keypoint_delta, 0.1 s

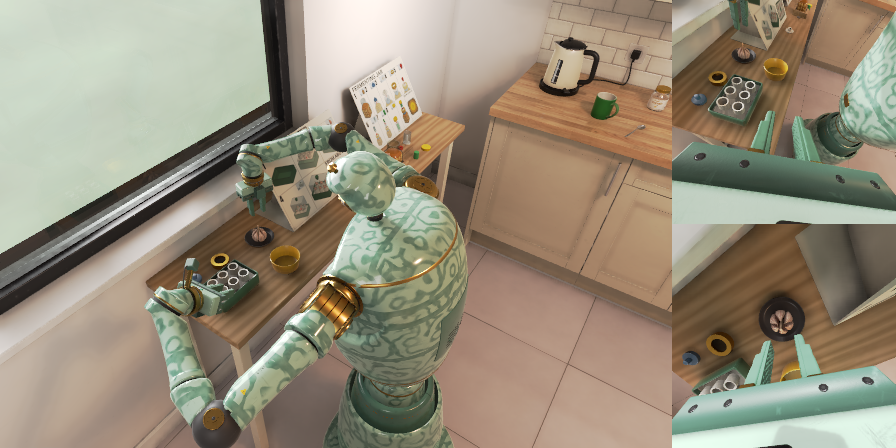R -268 1049 1279, -1 100 0, 81 1 59, 30. L -291 961 842, 40 57 72, 87 1 -49, 26. Base. Camera 1983, 0 66 75, 100 0 0

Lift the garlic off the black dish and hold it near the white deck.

R500500499499500500499500501 L500500500
